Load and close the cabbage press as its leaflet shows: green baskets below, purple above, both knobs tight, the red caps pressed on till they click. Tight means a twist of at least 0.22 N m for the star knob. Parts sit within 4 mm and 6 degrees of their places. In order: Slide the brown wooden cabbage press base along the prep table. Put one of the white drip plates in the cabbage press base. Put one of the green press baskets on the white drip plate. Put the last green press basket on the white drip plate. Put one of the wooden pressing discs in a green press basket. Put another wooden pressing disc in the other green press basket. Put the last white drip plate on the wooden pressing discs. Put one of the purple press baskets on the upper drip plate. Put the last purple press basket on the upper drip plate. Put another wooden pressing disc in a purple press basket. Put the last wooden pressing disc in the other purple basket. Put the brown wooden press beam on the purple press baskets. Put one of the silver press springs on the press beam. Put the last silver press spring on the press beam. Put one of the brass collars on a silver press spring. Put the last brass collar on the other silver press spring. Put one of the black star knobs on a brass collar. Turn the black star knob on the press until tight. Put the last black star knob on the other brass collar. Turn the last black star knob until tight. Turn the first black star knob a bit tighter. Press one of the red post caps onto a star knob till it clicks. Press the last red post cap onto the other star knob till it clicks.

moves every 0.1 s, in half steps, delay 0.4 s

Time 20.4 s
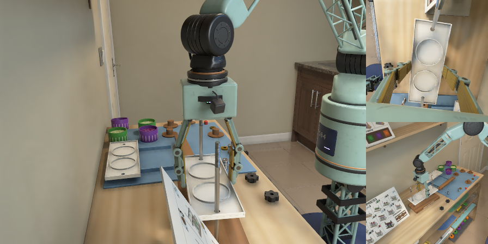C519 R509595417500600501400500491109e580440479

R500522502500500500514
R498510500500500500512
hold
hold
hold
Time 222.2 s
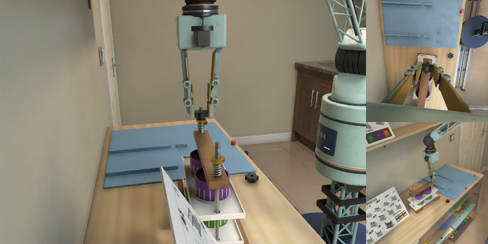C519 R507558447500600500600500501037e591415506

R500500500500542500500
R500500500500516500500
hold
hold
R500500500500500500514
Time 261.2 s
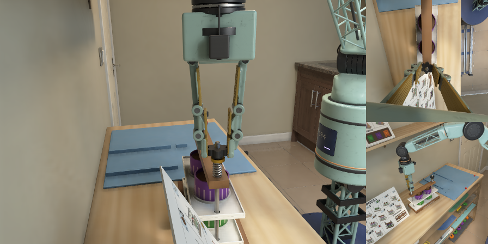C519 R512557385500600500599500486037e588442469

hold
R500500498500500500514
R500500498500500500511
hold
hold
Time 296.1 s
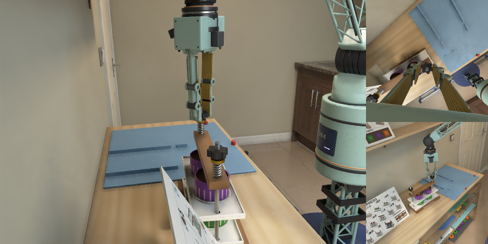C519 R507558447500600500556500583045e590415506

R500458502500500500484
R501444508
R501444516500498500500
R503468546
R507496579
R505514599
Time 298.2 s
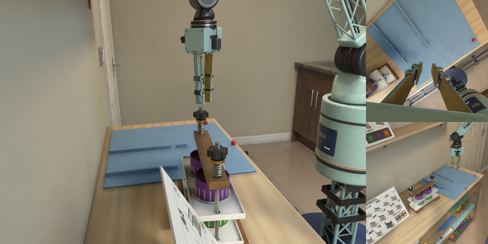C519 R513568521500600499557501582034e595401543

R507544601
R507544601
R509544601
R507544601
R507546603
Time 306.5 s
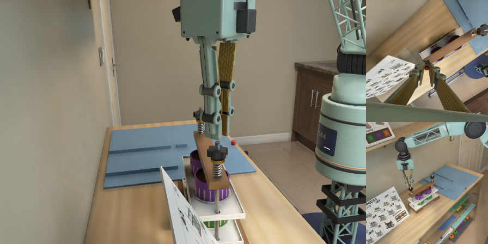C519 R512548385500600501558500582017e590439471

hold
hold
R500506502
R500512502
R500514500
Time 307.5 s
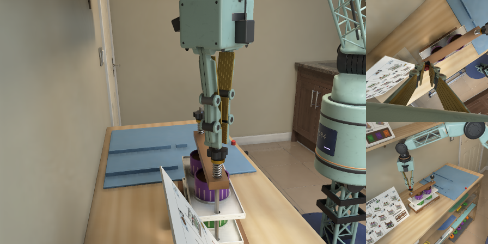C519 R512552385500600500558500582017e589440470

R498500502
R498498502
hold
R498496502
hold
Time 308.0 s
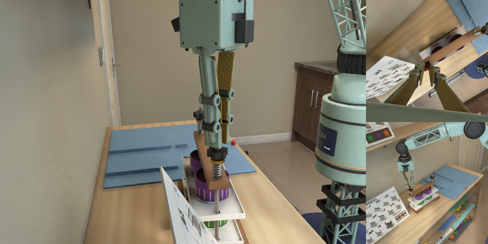C519 R512552385500600500558500582017e589440471

hold
hold
hold
R498498502500500502514
R498500502500500502513
R498500502502500500500
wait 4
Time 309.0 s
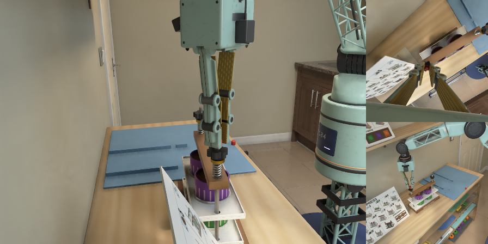C519 R511552386500600499557501582023e589439471

hold
hold
R500480500
R500462504500500500504
R505456518
R507468537
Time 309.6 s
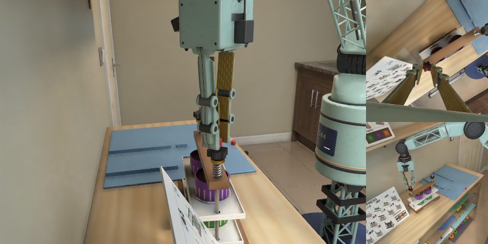C519 R511552386500600500557500582030e589440470

R516486565
R522506590
R523518600
R523522602
R523526600
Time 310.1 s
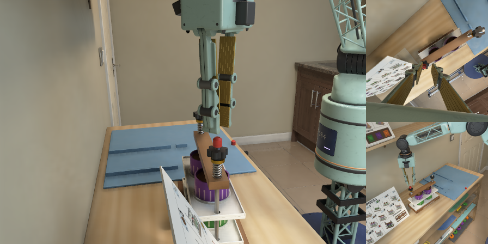C519 R512545390500600500557500582034e591435474

R523528600
R521532600
R521536600
R521538598
R521540598
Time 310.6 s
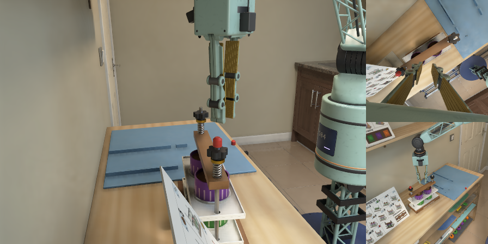C519 R519550416499600499557501582034e598418492

R519542598
R519542596
R517542595
R519542598
R519544596
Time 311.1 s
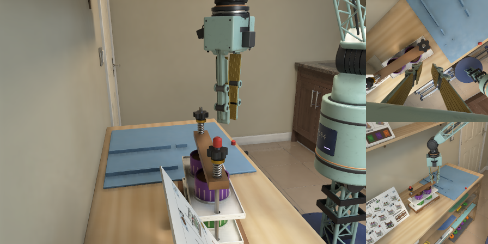C519 R525560444499600499557501582034e601408506

R519544596
R519542596
R519542598
R519544598
R519544598
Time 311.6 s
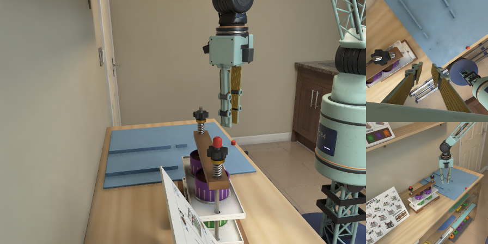C519 R530572471500600499557501582034e600404517

R519544596
R519542596
R519544596
R519544596
R518542589
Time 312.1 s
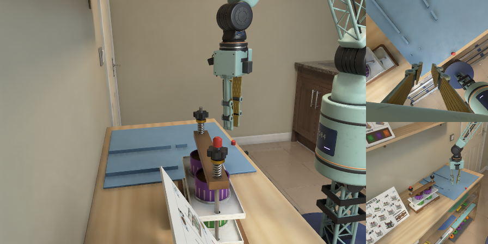C519 R536585498500600499557501582034e597403528

R515538575
R509536547
R503532518
R500518504
R500506500502500500500
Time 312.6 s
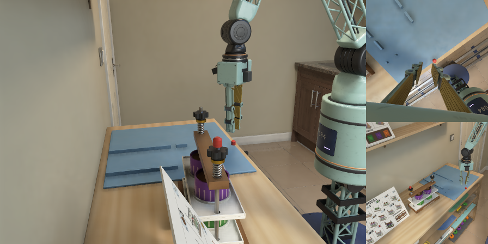C519 R541597524500600498557501582034e589405539

hold
R500500500
hold
hold
R500516498
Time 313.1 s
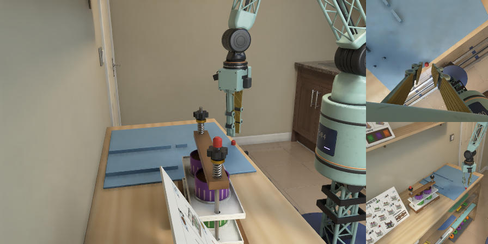C519 R542603530500600499557501582034e583408541

R500530498
R498538498
R500534500
R500530500
R500524500
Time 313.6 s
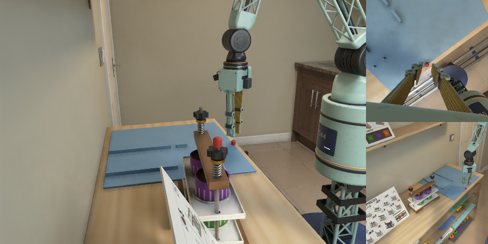C519 R542604530500600500558500582034e582409541

R502512500
R500504500
hold
R500500500502500500500
hold
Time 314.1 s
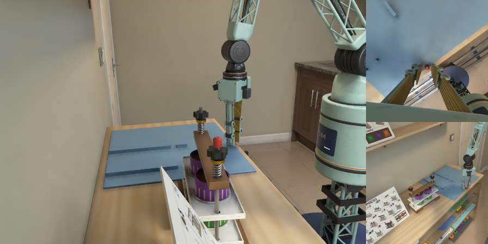C519 R542613530500600500558500582034e575415539

R500500500500500500500
hold
hold
R500500500500500500475
hold
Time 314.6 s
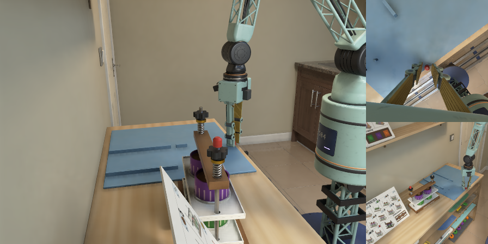C519 R542614530500600500558500582034e574416538

hold
hold
hold
hold
hold
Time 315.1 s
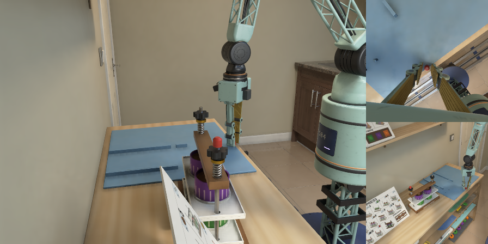C519 R542614530500600500557500582025e574416538

hold
R500480498
R498460494
R492442473
R482434449
R479432430
R475434422
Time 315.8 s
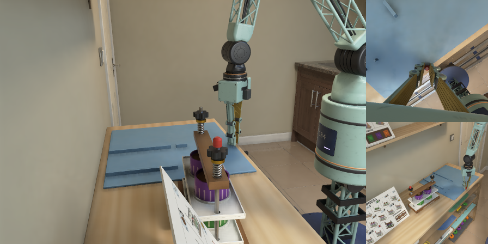C519 R542612530500600500557500582017e576415539

R472436418
R472436420
R472436420
R471434420
R471434422
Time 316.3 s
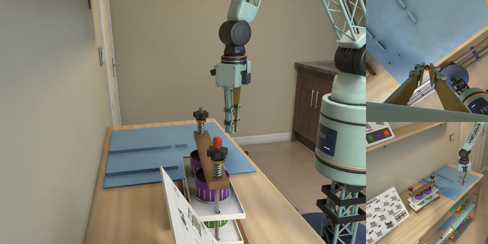C519 R538595516500600501557499582017e590406534

R469434422
R467434424
R465434423
R463438421
R462442419
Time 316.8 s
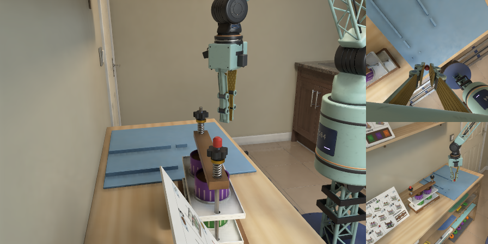C519 R530576494500600502557499582017e599402527

R458446419
R454450417
R454456415
R456462417
R463472431
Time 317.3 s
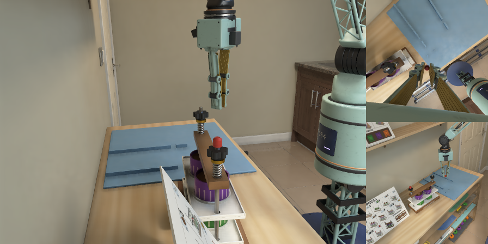C519 R521558473500600501557499582017e601403521

R470484448
R482502469
R491518485
R498516496
hold
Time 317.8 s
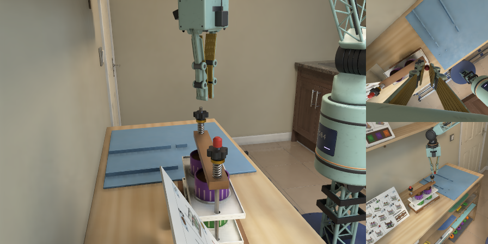C519 R509546452501600502557498582017e596409511

R500498500
hold
hold
hold
R500506500
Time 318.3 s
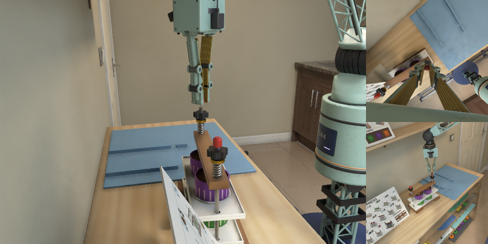C519 R507548448500600500557500582017e594412508

R500510500
R500512500
R502510500
R500510500
R500510500
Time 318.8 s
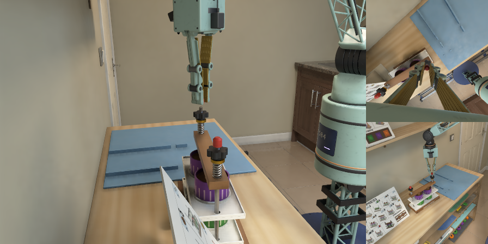C519 R506548447500600500557500582017e593412508

hold
hold
hold
R500500500
R500502500
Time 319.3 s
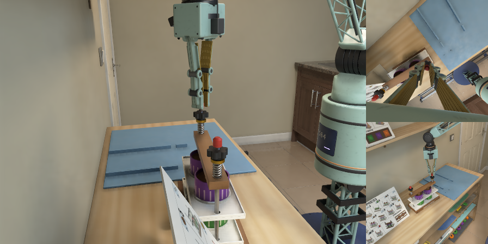C519 R506551447500600500557500582017e593413507

R500506500
R500512500
R500514500
R500516500
hold
hold
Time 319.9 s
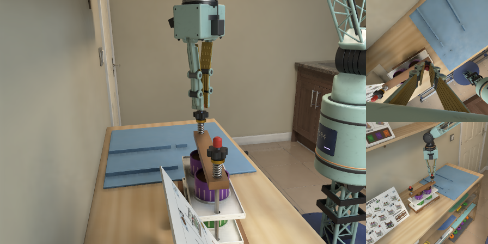C519 R507552447500600500557500582017e592413507

R502508500
R502502500
R502500500
hold
R500498500
hold
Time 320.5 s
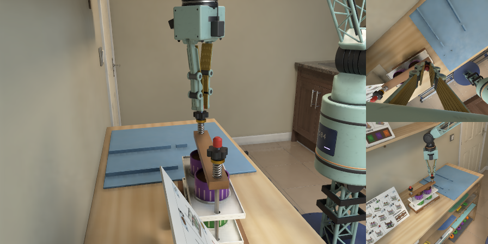C519 R506553448500600500557500582017e592413507

hold
hold
hold
R502500500502500500514
R502502500500500500513
hold
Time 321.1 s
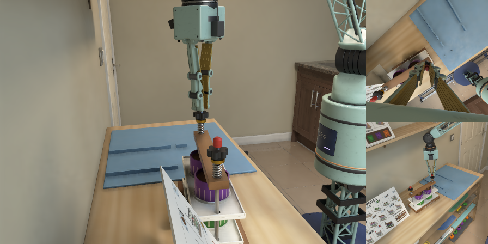C519 R506553448500600500557500582017e592413507

hold
hold
hold
hold
hold
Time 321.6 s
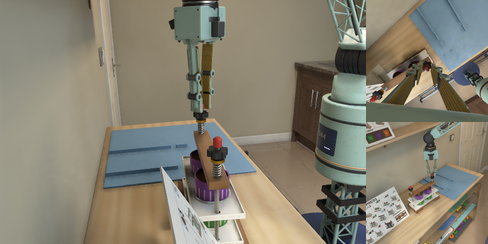C519 R507553448500600500557500582030e592413507

hold
R500482500
R500462500500500500530
R510434507
R519420513
R540420527
R557434538
R563450544
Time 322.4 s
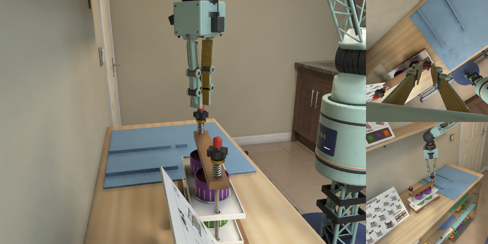C519 R507548448500600500557500582030e594412508

R559460542
R546476531
R529486518
R512494507
R504500502
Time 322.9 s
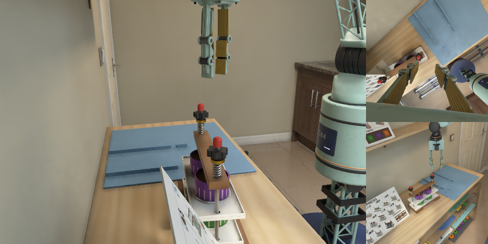C519 R518529455498600499557502582060e609400519

hold
hold
hold
hold
hold
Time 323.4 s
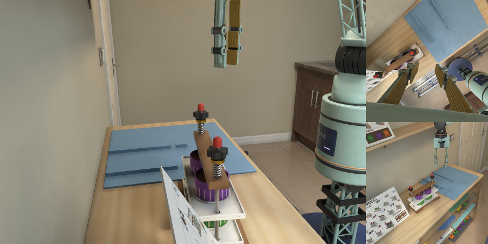C519 R525525460499600500557501582060e615395523

hold
hold
hold
hold
hold
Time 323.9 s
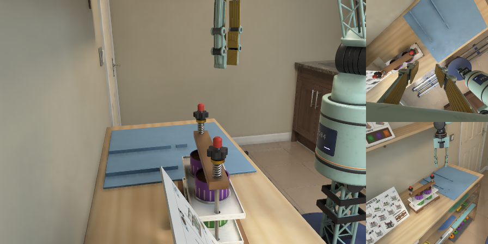C519 R525525460500600500557500582060e615396523

hold
hold
hold
hold
hold
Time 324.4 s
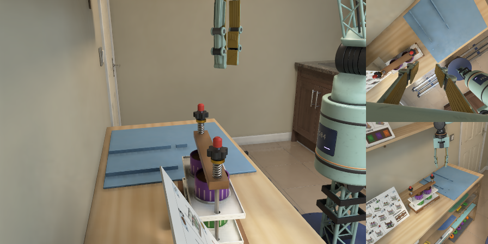C519 R525525460500600500557500582060e615396523

done
